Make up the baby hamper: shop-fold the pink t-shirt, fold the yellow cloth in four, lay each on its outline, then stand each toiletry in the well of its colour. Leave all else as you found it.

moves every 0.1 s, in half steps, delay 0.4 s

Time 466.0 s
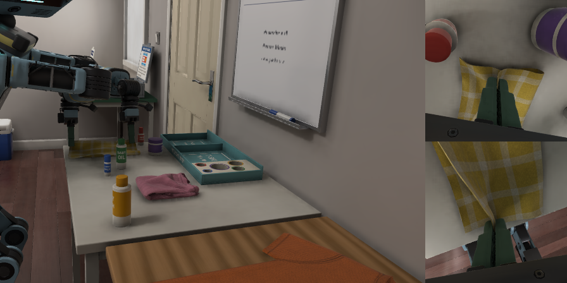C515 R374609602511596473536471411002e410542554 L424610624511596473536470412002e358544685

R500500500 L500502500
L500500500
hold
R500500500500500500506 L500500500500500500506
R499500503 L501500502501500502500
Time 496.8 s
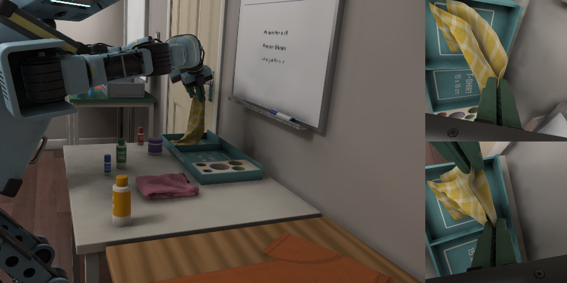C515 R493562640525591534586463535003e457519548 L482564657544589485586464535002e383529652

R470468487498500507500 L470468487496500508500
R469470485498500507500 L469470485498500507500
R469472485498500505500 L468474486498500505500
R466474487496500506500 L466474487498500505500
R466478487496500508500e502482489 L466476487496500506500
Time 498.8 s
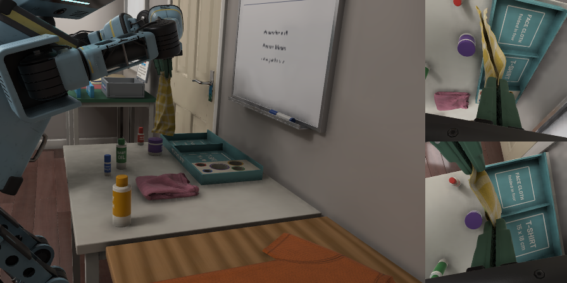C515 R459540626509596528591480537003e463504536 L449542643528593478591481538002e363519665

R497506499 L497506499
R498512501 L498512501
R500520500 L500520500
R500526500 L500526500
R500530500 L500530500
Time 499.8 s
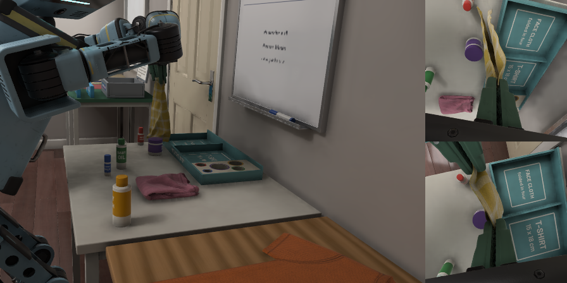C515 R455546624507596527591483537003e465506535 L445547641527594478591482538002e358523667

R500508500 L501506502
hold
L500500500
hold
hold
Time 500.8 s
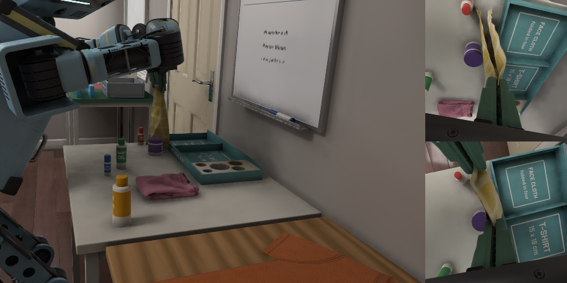C515 R455553624507596527591483537003e466510534 L445554641527594478591482538002e357526668

R507502502501500497500 L505502502
R515502506502500495500 L513502506501500497500
R524504509502500495500 L522504509503502497500
R530506513e497498503 L529506511503502497500e513494494
R535508515501500496500 L532508512501500496500
R537508515502500495500 L533506516501500496500
R534512513504500494500 L533510516502500495500
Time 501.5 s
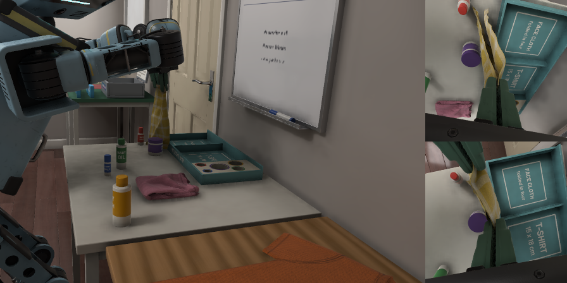C515 R457553625509596528591480537003e466510534 L446555642529593478591481538002e358527668

R535514515504500492500 L534512513504500492500
R535518515502500493500 L536518513504500492500
R535522515504500492500 L536522517504498492500
R537524515504500492500 L536524517504498492500
R537524515504500492500 L537524515504500492500
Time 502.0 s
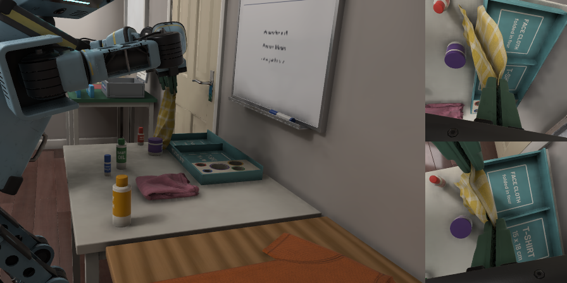C515 R466555629513594530590476537003e466511536 L455557646532592480590477537002e363526665

R535522515504500492500 L534522513504500492500
R534522513503500490500 L534522513504500492500
R532522514503500490500 L532522514503500490500
R530524513504500492500 L532522514503500490500
R531524515506500492500 L532522514505500490500
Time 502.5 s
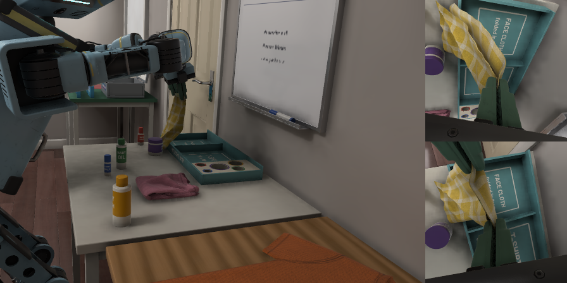C515 R475560632519593532588469536003e465515538 L464562649538591482588470536002e368529663

R532522512505500490500e498508505 L532522514506500492500
R532524512503500490500e494510508 L531524515504500492500
R532524514503500490500e493514509 L532524514503500490500
R532526514505500490500e495518510 L532524514505498490500
R532526514505500490500e494520508 L532524514505498490500
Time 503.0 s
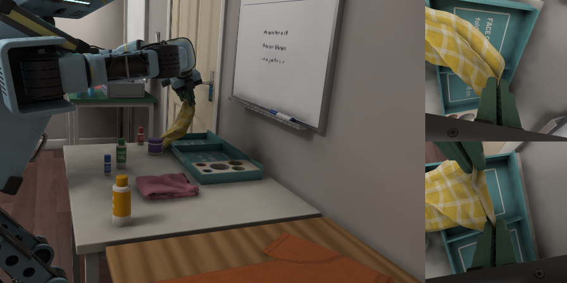C515 R484567636527589536585461535003e464519540 L474569653546588485585461535002e372533660

R534528513505502490500e491518511 L532526514505500490500
R534528513505502490500 L534526513504500488500
R530524513505500490500 L532526514504500488500
R529522511503500490500 L528524514505500490500
R529520511503500490500 L527518512504500492500
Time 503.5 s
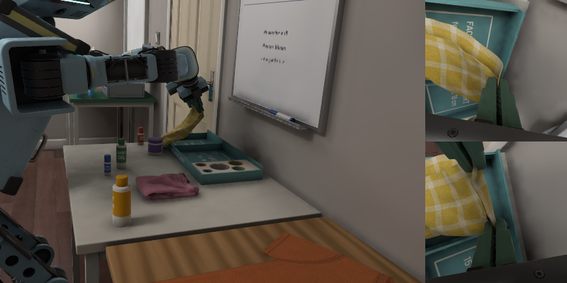C515 R492573640534586538581453534003e463523542 L481575657552585489582454534002e376536657

R527518512504500492500 L527518512504500492500
R525518510504500492500 L525518510504500492500
R522516509504500492500 L523516511504498492500
R516512509504500492500 L518510509504500492500
R512508504504500492500 L513506506504500492500
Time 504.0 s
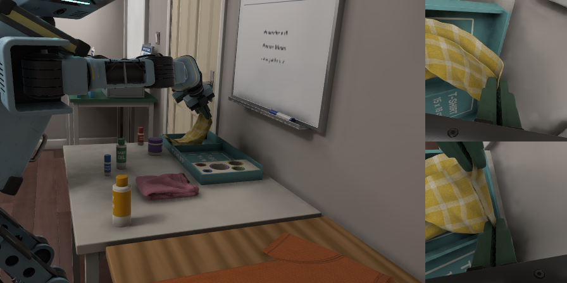C515 R501580643542581541577444532003e460529546 L491582660560579491577445531002e381540653

R507504502
hold
L500500500
hold
R500498500
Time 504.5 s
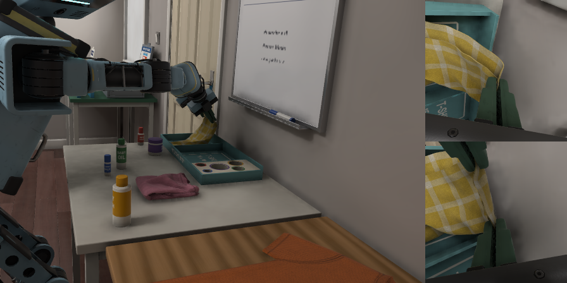C515 R506583645547577544573438530003e457532548 L495585662565576494574439529002e384543650

R503498501501500497500 L503498501501500496500
R505496502501500496500 L505496502
R508496504501500496500 L506496504502500495500
R510492503502500495500 L510492503502500493500
R510494503502500495500 L510494505502500493500
R510492505502502493500 L510492505502500493500
R508494504502502493500 L508494504502500495500
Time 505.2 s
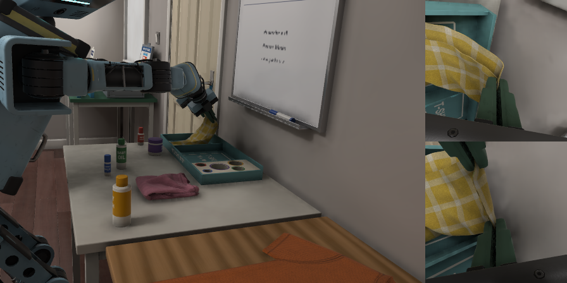C515 R506583645548576544572437530003e457533548 L496585663567574494572438529002e384543650

R503496503502500495500 L505496502502498495500
R503498501
hold
hold
hold
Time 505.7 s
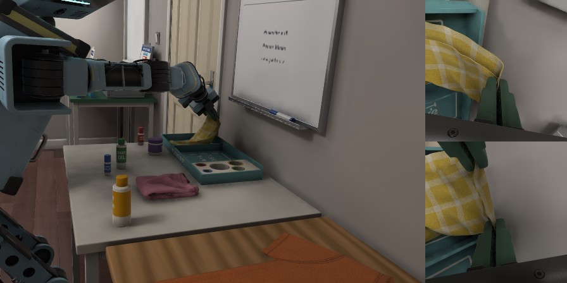C515 R509581646552572545568433528003e456533549 L498583664571570495569433528002e384544649

hold
R500504500499500503500 L500504500498502501500
R500510500498500505500 L498508501499502503500
R497516499498500505500 L498514501498500505500
R496520499498500505500 L496518501498500507500
R496524499498500505500 L496522501498500505500
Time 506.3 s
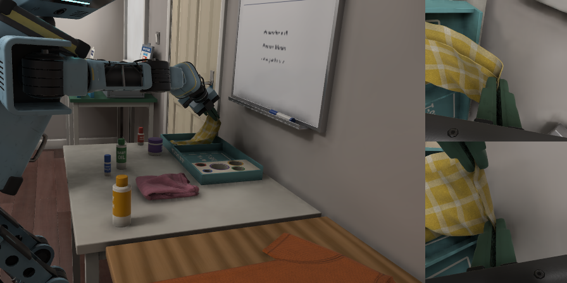C515 R509581647553571546568432528003e457532549 L499583664572570496568432528002e384544650

R496526499498500505500 L496524499498500505500
R496522499498500505500 L494522500498500505500
R496518499498500505500 L493516498498500507500
R491514499496500508500 L491514499498500507500
R489512498497500510500 L489510498497500510500
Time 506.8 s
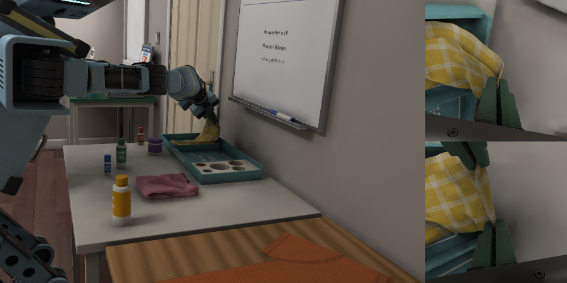C515 R508586647549575544571436529003e454535551 L498588664569573494571436529002e385545648

R485510494495500510500 L484510497496500512500
R482508491495500510500 L483508493495500510500
R478508493495500510500 L480508492495500510500
R478508491495500510500 L477508493496500512500
R476508491496500512500 L477508493496500512500
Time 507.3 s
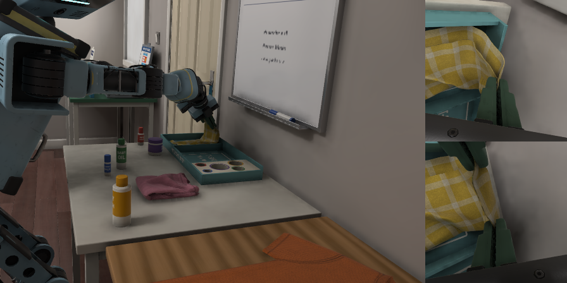C515 R506590646544579542575442531003e450538553 L495591663563577492575442531002e386545647

R480508490496500512500 L476510491495500510500
R476512491495500510500 L477512489495500510500
R473516488495500510500 L475516490497500510500
R472518486497500510500e521498482 L473518488497500510500
R472520486496500508500 L470520487497500510500
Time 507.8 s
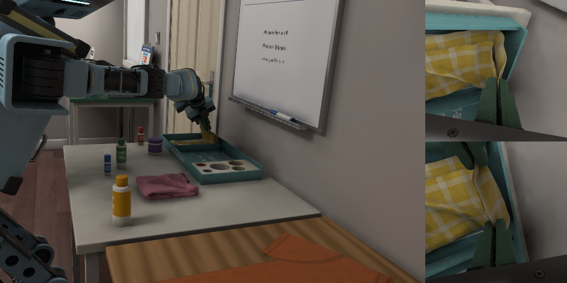C515 R501593644536585539580450533003e452538552 L490594662556582489580450533002e385545648

R470518487496500508500 L470518487494500508500
R471518489497500510500 L473518488494500508500
R480514490497500510500 L478514493496500508500
R485510494494500508500 L487510494497502510500
R492504496 L492506496
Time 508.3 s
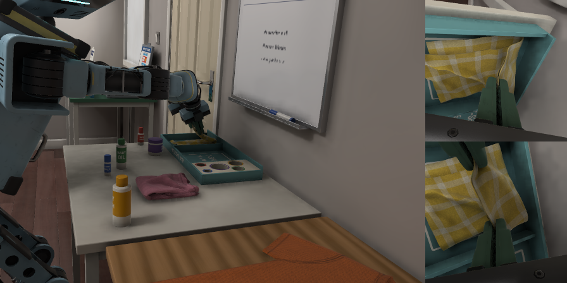C515 R493597641528589536584459535003e456538548 L482598658548587486584459535002e381546652

R496502499499500503500
R502500499
hold
hold
R496504495501500502500 L497504497499500503500
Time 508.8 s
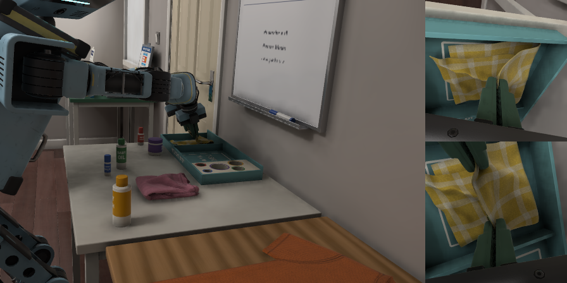C515 R489600639523592533587466536003e457539547 L478601657542589483587466535002e379547653

R493510492499500503500 L491510493
R487518488499500504500 L487518488499498504500
R482520485499500504500 L482522485499498504500
R484522484498500505500 L482522485498500505500
R483520489 L483520489498500505500
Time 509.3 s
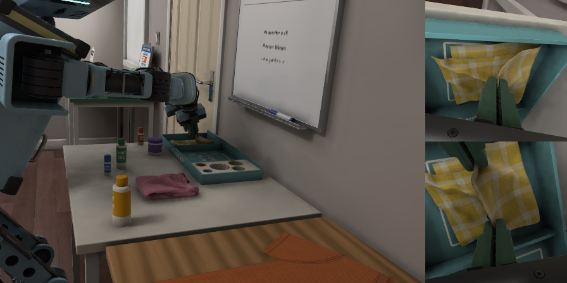C515 R488600639522592533587467536003e457539547 L478601656541589483587466535002e379547653

R485518493499500504500 L487518492
R489516493499500504500 L487516494499500503500
R490514495 L490514495499500504500
R490512497499500503500 L490512497499500504500
R493508498497500503500 L493510498499500503500
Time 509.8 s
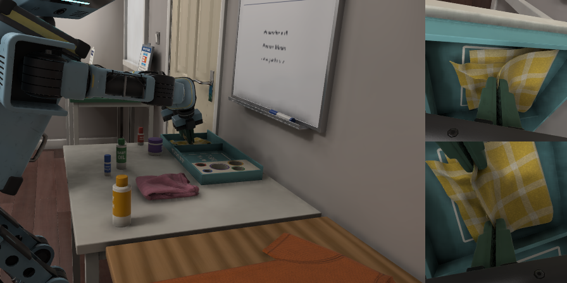C515 R484606636518593532588470536003e460541544 L473607653538591482588471537002e376550654

R495506498 L495508498499500503500
hold
hold
hold
hold
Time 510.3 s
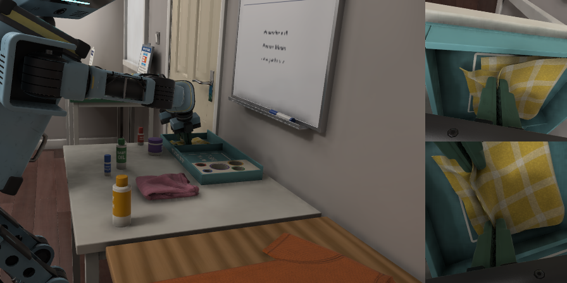C515 R482609635515594531589474537003e461543543 L471610652535592481589473537002e375551655

R498500501499500503505 L498500501499500503505
R496502501498500505507 L496500501498500505507
R496502501498500507500 L496500501496500506500
R496502501498500507504 L496500501496500506504
R494500502498498505500 L496500499498500505500
R492500501498498505505 L494500500498500505505
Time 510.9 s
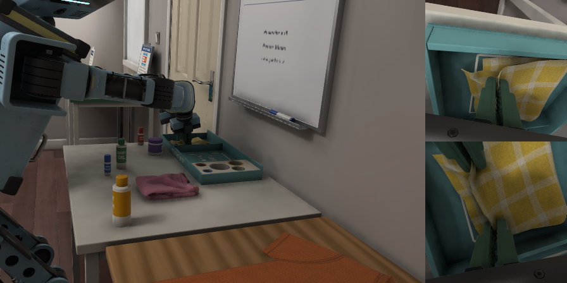C515 R482609634515594530589474537005e460544543 L471611651534592481589474537004e375551654

R492500501498500505500 L492502501498500505500
R494502500498500507500 L494502500498500505500
R493502498498500507500 L495502498498500507500
R492502496496500508500 L492502496496500508500
R490500497496500508500 L490502495496500508500
